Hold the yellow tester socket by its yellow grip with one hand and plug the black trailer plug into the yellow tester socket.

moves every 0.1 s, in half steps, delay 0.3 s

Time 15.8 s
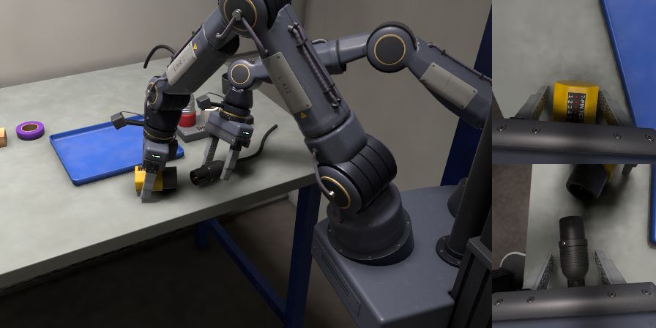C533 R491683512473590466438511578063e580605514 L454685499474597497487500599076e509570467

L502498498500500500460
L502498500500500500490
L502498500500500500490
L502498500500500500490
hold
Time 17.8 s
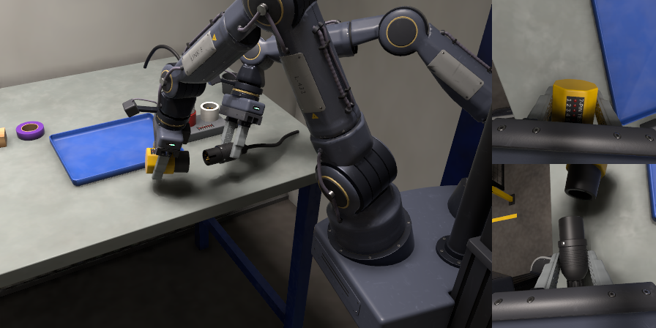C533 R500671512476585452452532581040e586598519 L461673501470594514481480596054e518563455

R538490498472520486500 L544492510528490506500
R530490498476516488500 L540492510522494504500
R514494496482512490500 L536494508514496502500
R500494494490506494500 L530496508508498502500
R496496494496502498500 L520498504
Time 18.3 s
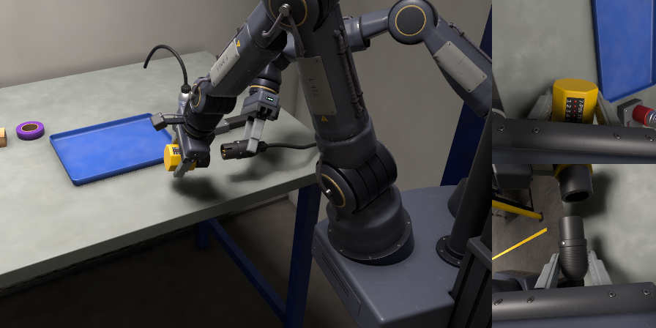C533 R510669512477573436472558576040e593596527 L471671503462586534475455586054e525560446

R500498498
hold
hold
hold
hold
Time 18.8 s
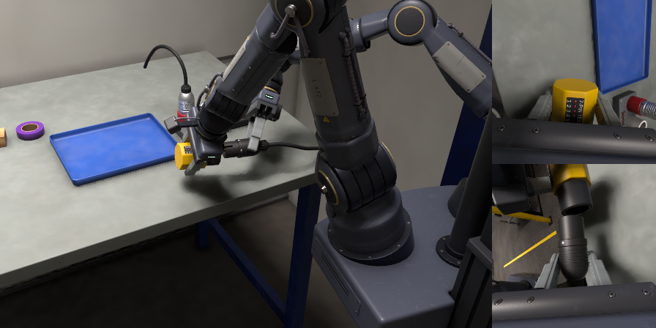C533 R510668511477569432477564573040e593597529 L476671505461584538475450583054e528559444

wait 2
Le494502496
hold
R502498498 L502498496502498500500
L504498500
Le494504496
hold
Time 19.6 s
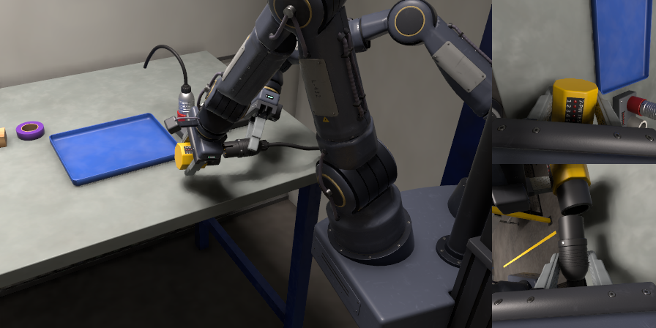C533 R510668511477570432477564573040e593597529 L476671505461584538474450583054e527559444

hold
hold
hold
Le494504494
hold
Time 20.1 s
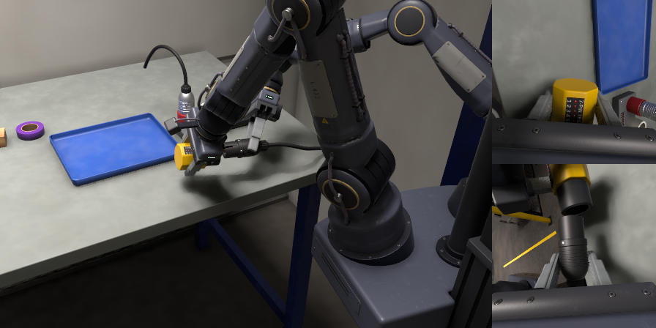C533 R510668511477570432477564573040e593597529 L476671505461584539474450582054e526559443

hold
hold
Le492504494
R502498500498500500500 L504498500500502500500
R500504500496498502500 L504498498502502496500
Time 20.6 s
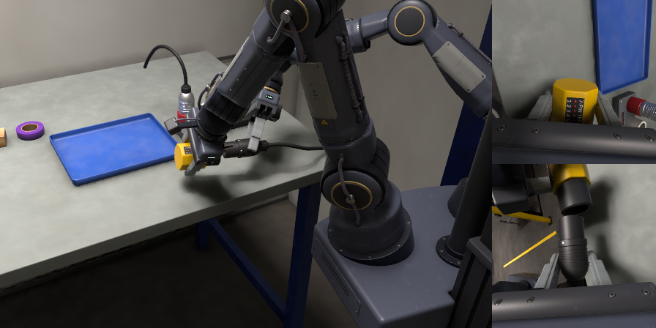C533 R510668511477570432477564573040e593597529 L476671505461584538474450582054e526560442

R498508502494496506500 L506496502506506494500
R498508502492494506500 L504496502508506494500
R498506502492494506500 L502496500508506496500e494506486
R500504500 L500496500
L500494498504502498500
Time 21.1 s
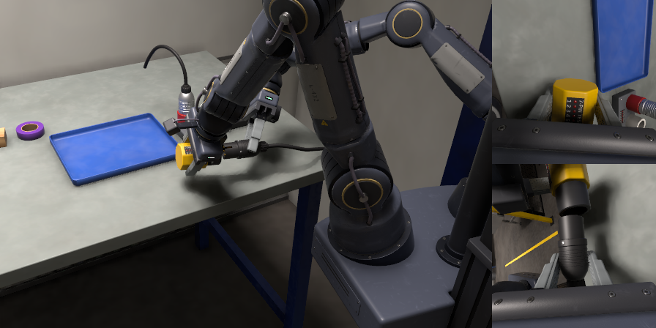C533 R510669512477567430475565571040e592599530 L476671505464584541475449582054e526560441

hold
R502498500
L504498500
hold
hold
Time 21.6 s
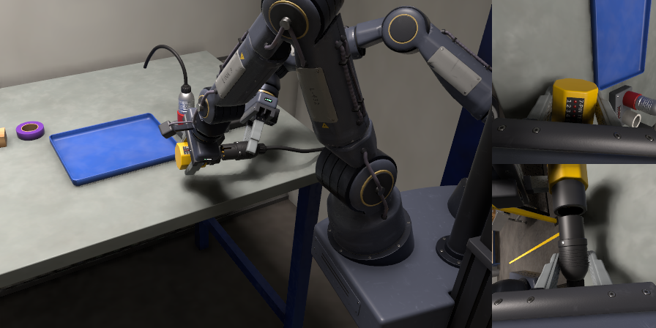C533 R509670512477564427471567568040e592603532 L476670505467583545475446581054e525561439

R500498498502500502500 L502496498498500500500
R498498498504500502500 L502496498496500500500
R498498498 L502498498
R498498498502500502500 L504498498498500500500
R494498496502500502500
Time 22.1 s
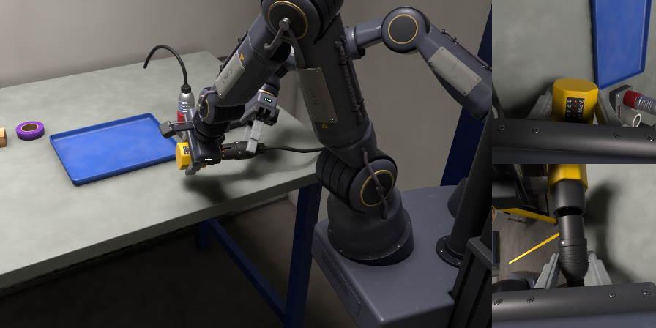C533 R509670512477565427471567569040e592603531 L476670505467583545475447581054e525561439

R490496494 L502496498498500500500
R488496492 L502498498
R488496494
R486496494
R484496492
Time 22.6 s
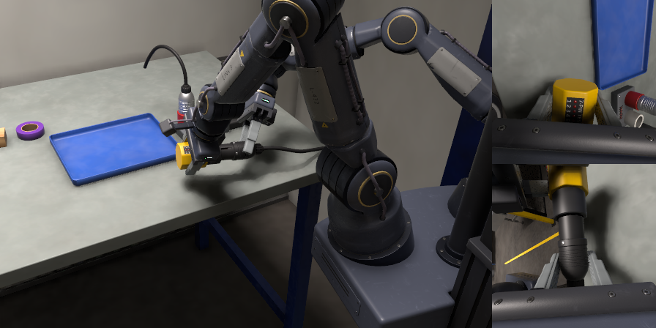C533 R507670511476566429471565570040e591603530 L476670505467584543475448582054e525561439

R484496492 L504496498500500500500
R488496494
hold
R496498496 L506498500
hold
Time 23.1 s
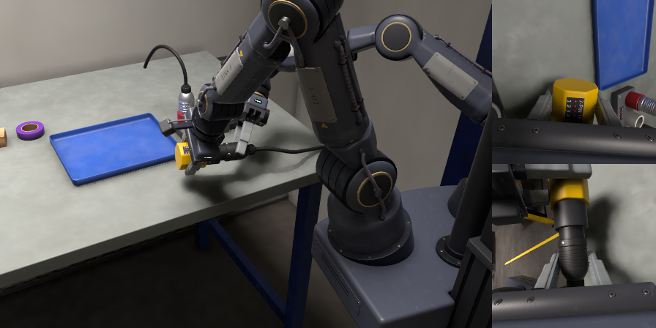C533 R503670510477566429471565570040e588606528 L476670505467584543475448582054e525561439

hold
R492498496 L512500502
R486496492500502502500 L516500504500502498500
R482496490 L518502506500502496500
R480494490500504504500 L522502506
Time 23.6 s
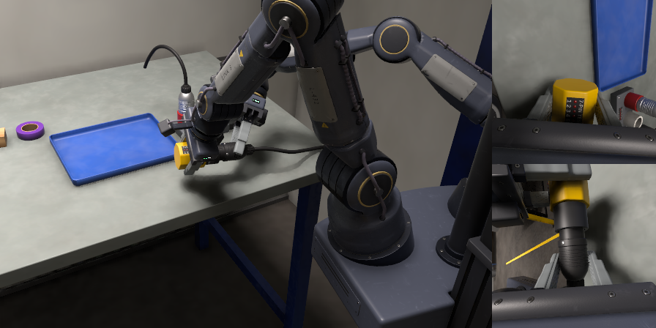C533 R502670510477566428471566569040e587607528 L476670505466584543475448582054e525561439

R478494490 L524502508502504496500
R474492488 L528500508500504496500
hold
R478496488
R478496488500508506500
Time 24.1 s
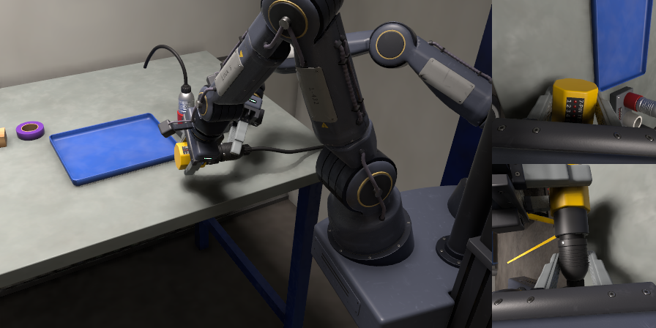C533 R501670509478565428470566569040e585609527 L476670505466583544475447581054e525561439

hold
hold
R478496488 L534506512
R478494486 L534506512502506494500
R476494486 L534506514
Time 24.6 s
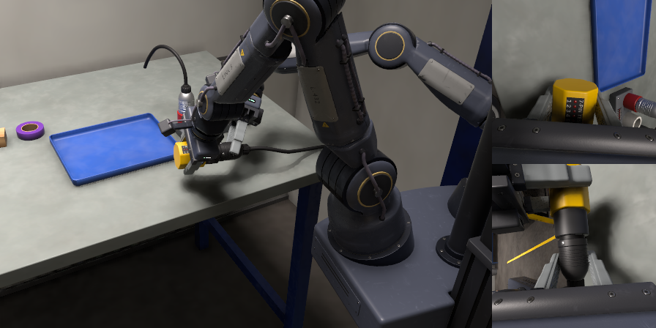C533 R500669509478565427470566569040e585610527 L475670505466583543475448581054e525560439

R474492484
R474492484498506506500 L534506514
R472492482
R470490480
R470490480
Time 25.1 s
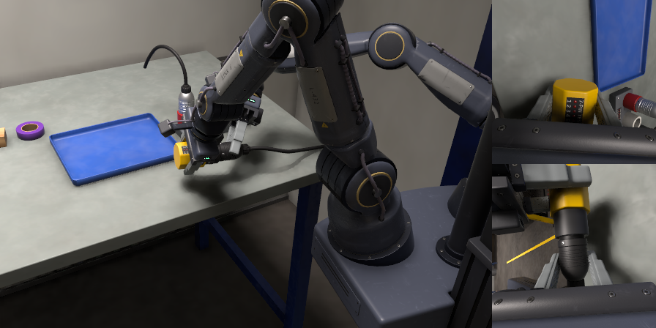C533 R500670510478566428471566569040e585610527 L475670505466583544475447581054e525561439

R472490480 L534502510
R472490480
R472490480
hold
R472490482
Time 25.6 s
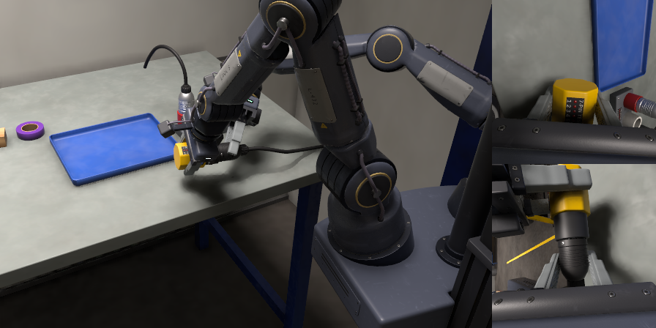C533 R499670509478566428471566569040e584611526 L475671505466584544474447581054e524561439

hold
hold
L538504512502508494500
hold
hold
hold
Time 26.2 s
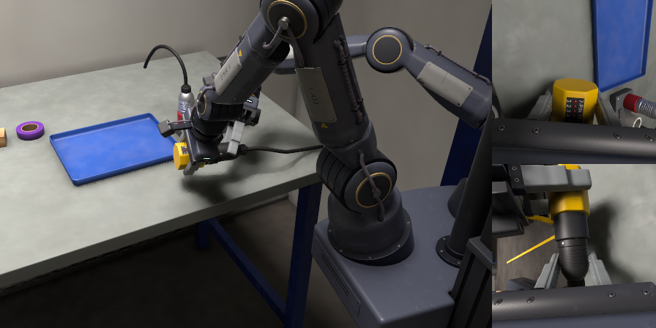C533 R499670509478566428471566569040e583612526 L475670505466584543474448581054e525561439

R482492486498506506500 L528502510500506496500
R490494490500504504500 L520502506500504498500
R496494492 L512500502498502500500
R502494494500500502500 L504498496498500504500
R506492496 L498494494
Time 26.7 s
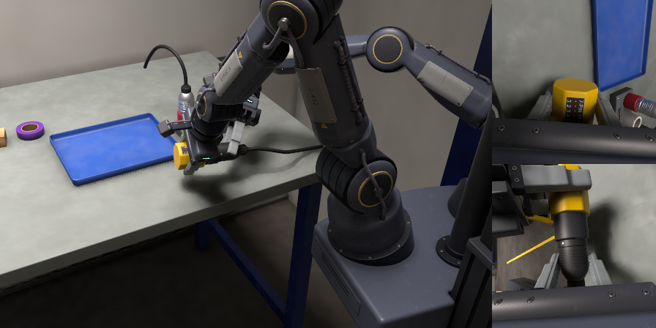C533 R499670509478566428471566569040e584611526 L475670505467584544474448581054e524561439

R510492496500498502500 L494492490
R510492496500496502500 L492490490496498504500
hold
hold
R506494498500498500526 L498494494500498502500
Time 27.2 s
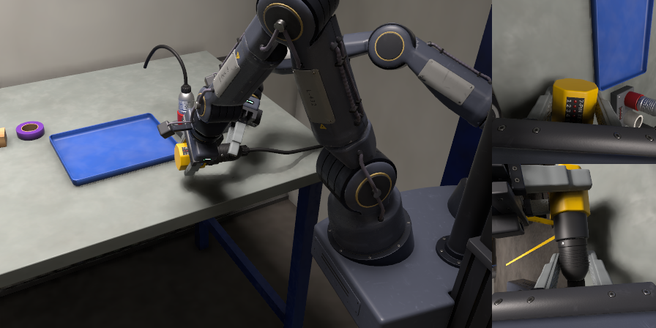C533 R500670509477567429473566570040e584610526 L476671506468584544475447581054e523561439

R504496498500500500500 L502494498
L502494498500500502500
R502494500
R506490510
R510478522
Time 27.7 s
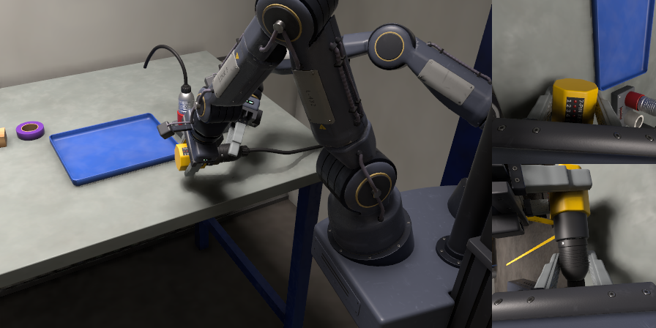C533 R499670509477566429473566570047e584610526 L476671506468584544475448581054e523562439

R518460540
R526444552 L502498500500500498500
R538432554 L496500498496500496500
R548426548 L488504494490500494500
R558426538 L476508490482500490500
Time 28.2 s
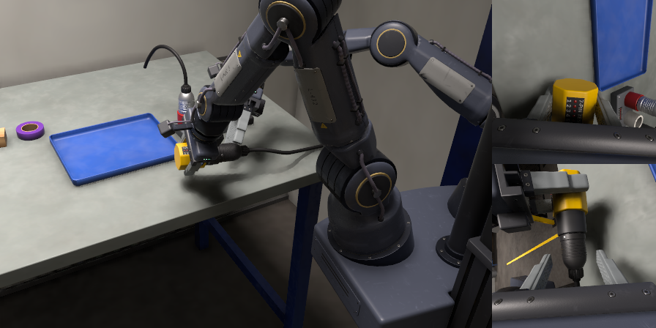C533 R502664515477566429472566570066e586609528 L476671505467584544476448582054e524561439

R562426534 L466510486474500488500
R560428532 L458512486470500486500
R554436528 L456512484468502486500
R542452520 L454512484468502484500
R528468512 L456510484468500486500
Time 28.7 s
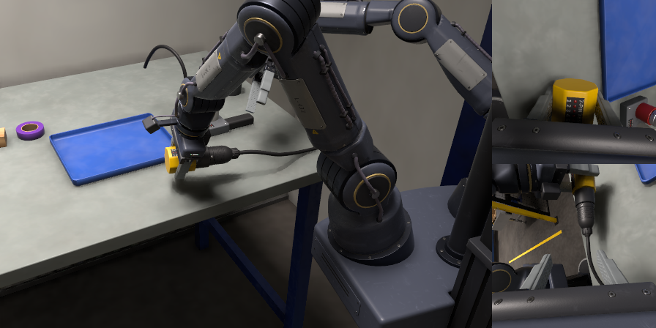C533 R515646526477566429472566570066e596597533 L470673503474592530473463589054e517565437

R516484506 L460516484468500486500
L464522484472500488500
L476526490482500492500
L490528494490500496500
L498524496
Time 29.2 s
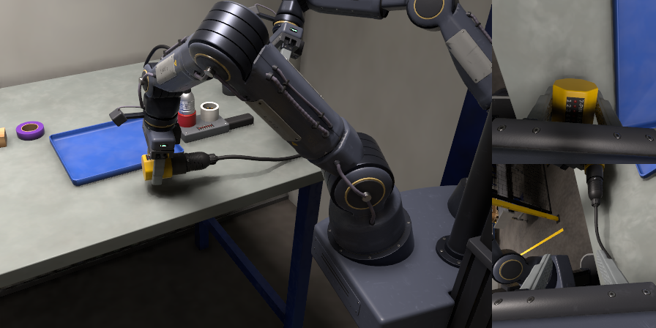C533 R522637531477566429472566570066e604590534 L458678500487599503470493595054e500576439

L502518498
L502508498
hold
L502498500
hold
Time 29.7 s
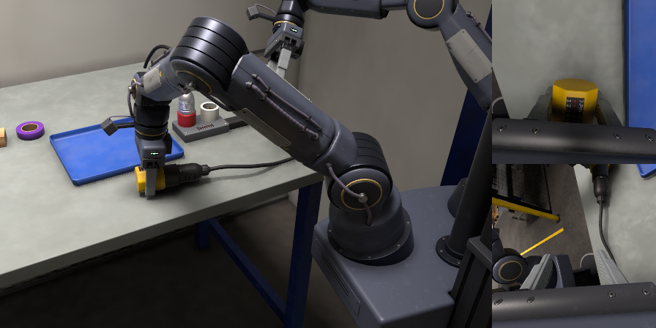C533 R522637531477566429472566570066e604590534 L455685498490599496470501595054e493583442

hold
hold
L504498500500500502521
hold
L502498498500500500500
L502498498
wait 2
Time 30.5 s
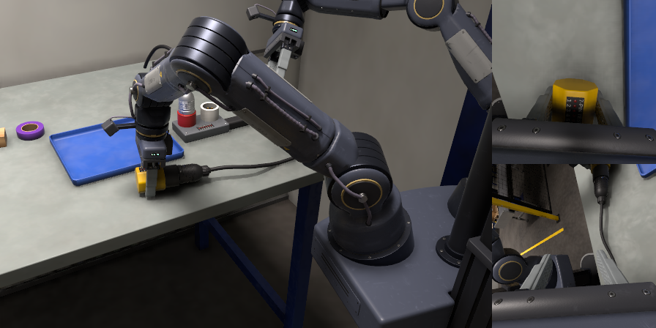C533 R522637531477566429472566570066e604590534 L455685499489599496470500596063e492583443

hold
hold
L502490498
L504474500
L504448500
L504422500e530470488
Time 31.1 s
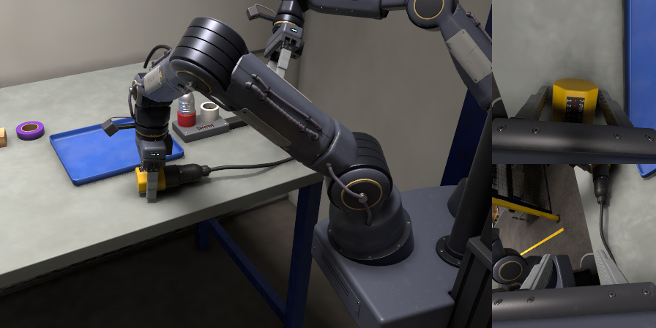C533 R522637531477566429472566570066e604590534 L455685499490599496470500595075e492583443

L504408488e540464484
L500406470e550458480
L496410454
L492418444
L492434450
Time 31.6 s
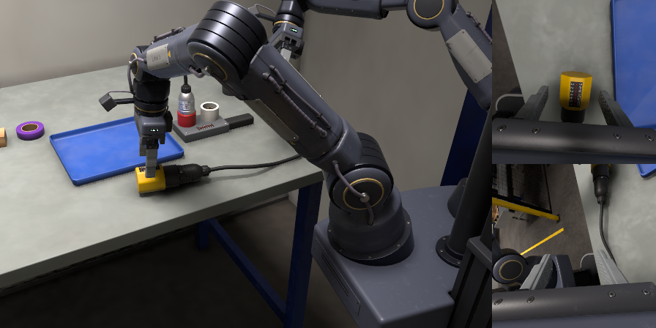C533 R522637531477566429472566570066e604590534 L456668497489599496470500595075e499577440

L494454462
L498472476
hold
hold
hold
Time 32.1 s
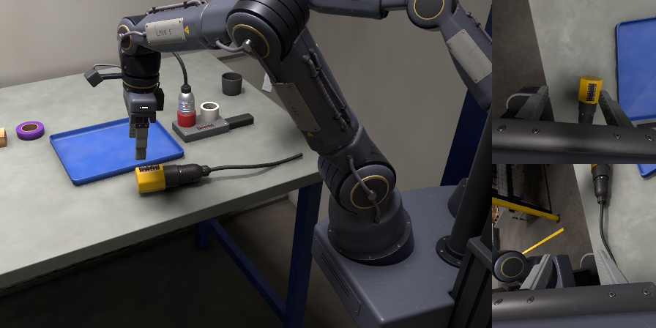C533 R522637531477566429472566570066e604590534 L453651486489599497470500596075e513567437

hold
hold
hold
hold
hold
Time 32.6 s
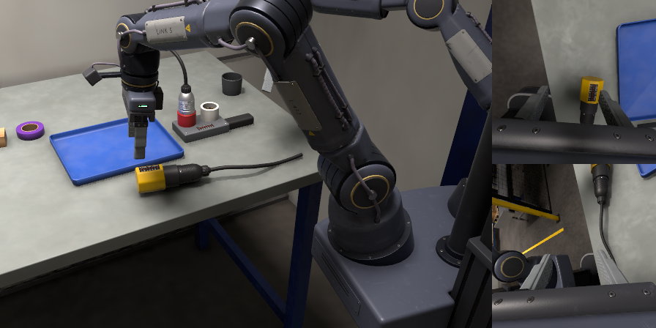C533 R522637531477566429472566570066e604590534 L453651485490599496470500595075e514566437

hold
hold
hold
hold
hold
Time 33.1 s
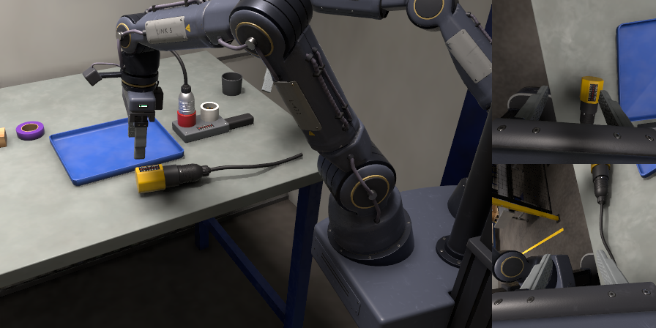C533 R522637531477566429472566570066e604590534 L453651486490599496470500595075e514566437

done
